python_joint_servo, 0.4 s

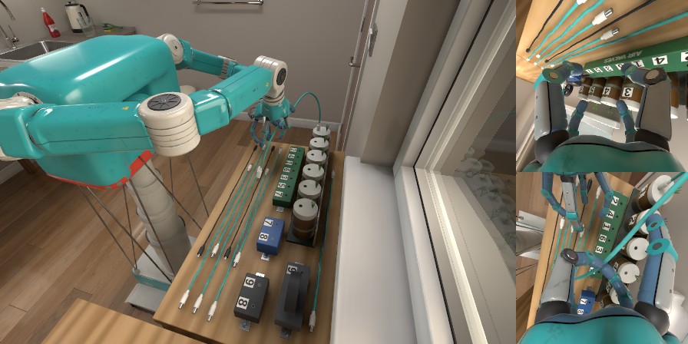R joints 94 7 -70 60 94 -70 96, 472 157 243, 4 38 -92, 91 -40 -13, 1, tips 0 -7 112, 76 0 121, 0 7 112, -85 0 118. L joints 21 61 -26 121 76 -62 -34, 419 234 141, 30 -56 -78, -11 79 -61, 72, tips 0 43 123, 43 0 123, 0 -43 123, -43 0 123. Torso joints 472. Base. Camera 628 -539 672, -24 72 -66, 96 29 -4
right.servo_j([1.648, 0.121, -1.230, 1.054, 1.647, -1.221, 1.679])
right.gripper.move(0.001)
right.move_thumb(0.000, -0.007, 0.112)
right.move_index(0.076, 0.000, 0.121)
right.move_middle(0.000, 0.007, 0.112)
right.move_ring(-0.085, 0.000, 0.118)
left.servo_j([0.373, 1.066, -0.459, 2.110, 1.329, -1.081, -0.585])
left.gripper.move(0.072)
left.move_thumb(0.000, 0.043, 0.123)
left.move_index(0.043, 0.000, 0.123)
left.move_middle(0.000, -0.043, 0.123)
left.move_ring(-0.043, 0.000, 0.123)
torso.move(0.472)
base.move(0.000, 0.000, 0.000)

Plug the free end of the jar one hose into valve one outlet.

right.servo_j([1.648, 0.120, -1.230, 1.053, 1.647, -1.222, 1.678])
right.gripper.move(0.000)
right.move_thumb(0.000, 0.000, 0.106)
right.move_index(0.076, 0.000, 0.122)
right.move_middle(0.000, -0.005, 0.103)
left.servo_j([0.310, 0.937, -0.528, 2.125, 1.358, -0.942, -0.820])
